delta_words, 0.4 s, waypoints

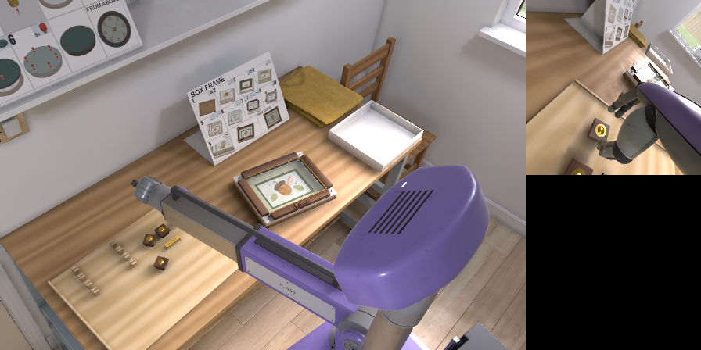R -203 1315 1048, 0 100 0, 67 0 74, 47, tips 15 17 122, 24 79 123, 6 79 123, -9 32 78, -18 32 70. Base. Camera 1390, 5 73 68, 100 -6 0

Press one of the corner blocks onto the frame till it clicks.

R right 1 down 6 away 1 tipaway 0 open 1t500499500i500500500m500500500r500499499l500500500
